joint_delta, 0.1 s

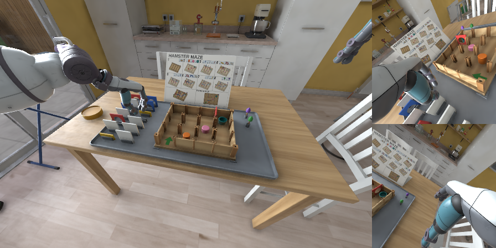R joints 128 67 -56 113 -102 95 -138, 693 -350 367, 0 0 -100, 100 0 0, 119, tips 21 -14 152, 30 130 154, 6 130 155. L joints 129 78 -90 120 81 -53 18, 687 327 134, 4 -4 -100, -89 45 -5, 13, tips 21 -41 153, 30 -75 155, 6 -75 154. Torso joints 271. Base. Head 12 42. Camera 262 17 476, 73 15 -67, 21 -98 0

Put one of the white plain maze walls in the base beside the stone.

R500500500500500501500500 L492552512519452477573499t500499500i500501500m500500500 B500500500
